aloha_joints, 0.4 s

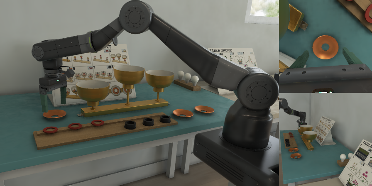R joints -51 70 34 0 76 11, 569 522 52, 0 0 -100, -64 77 0, 101. Torso joints 379. Base. Camera -441 705 416, 83 -47 -29, -48 -88 6
[-0.887, 1.222, 0.592, 0.003, 1.330, 0.192, 0.92, 0.379, 0.000, 0.000, 0.000]

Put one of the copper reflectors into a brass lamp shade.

[-0.888, 1.227, 0.594, 0.003, 1.319, 0.191, 0.92, 0.379, 0.000, 0.000, 0.000]
